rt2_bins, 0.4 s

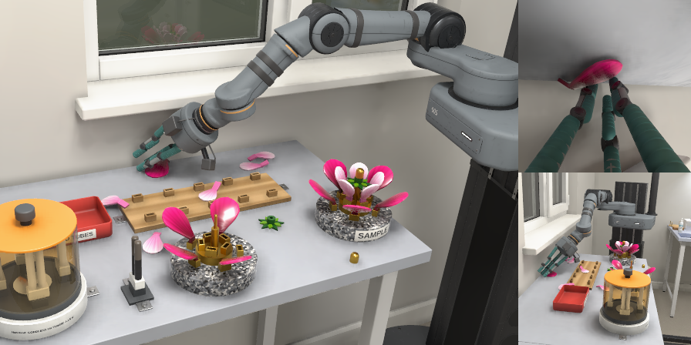R 768 -231 22, 59 -46 -67, 28 89 -37, 24. Base. Camera 950 1155 746, -28 -84 -47, -96 28 7

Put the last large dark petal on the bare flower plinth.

0 99 138 128 128 128 128 206 128 128 128
